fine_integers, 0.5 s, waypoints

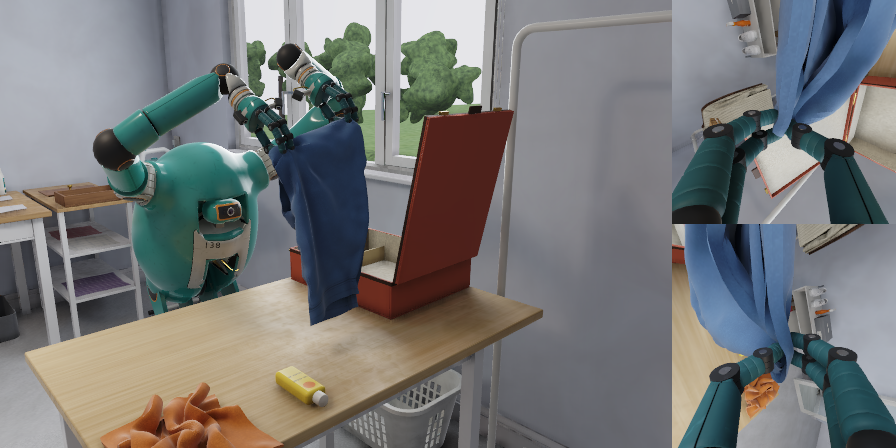R 603 -94 480, 74 16 -65, 67 -17 72, 1, tips 0 -8 144, 12 11 147, -12 9 147. L 605 101 533, 75 17 -64, -67 18 -72, 0, tips 0 5 144, 12 -13 144, -12 -8 147. Base. Camera 1625 -822 624, -73 63 -25, 65 76 -1
60302,-9392,48043,18776,16994,10045,53,0,-764,14357,1151,1058,14700,-1151,939,14719,60505,10051,53295,-15598,17300,-5292,0,0,495,14396,1152,-1277,14422,-1151,-784,14685,0,0,0

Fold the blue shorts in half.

60308,-9390,48144,18772,16984,10057,0,0,1588,12902,1152,-1159,13571,-1151,-1370,13520,60472,10058,53345,-15589,17293,-5298,34,0,-1920,12833,1152,119,13788,-1151,1529,13462,-11,-26,-6
